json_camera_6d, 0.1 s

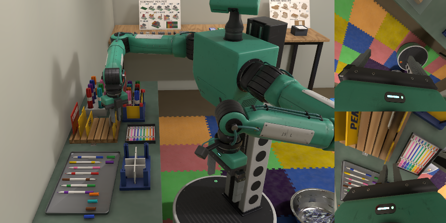R -233 34 1474, -1 88 48, 81 -28 52, 16. L 155 197 893, 0 88 48, -44 -43 79, 110. Base. Camera 850, 0 -88 -48
{"right": {"position": [-0.233, 0.034, 1.474], "rotation": [-0.592, -0.388, 0.706, 0.806, -0.276, 0.524], "gripper": 0.016}, "left": {"position": [0.155, 0.197, 0.893], "rotation": [-0.898, 0.210, -0.385, -0.439, -0.433, 0.787], "gripper": 0.110}, "base": [0.000, 0.000, 0.000]}

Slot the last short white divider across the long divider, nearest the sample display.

{"right": {"position": [-0.248, 0.018, 1.514], "rotation": [-0.449, -0.435, 0.781, 0.894, -0.214, 0.395], "gripper": 0.016}, "left": {"position": [0.155, 0.197, 0.893], "rotation": [-0.898, 0.210, -0.386, -0.439, -0.432, 0.788], "gripper": 0.110}, "base": [0.000, 0.000, 0.000]}
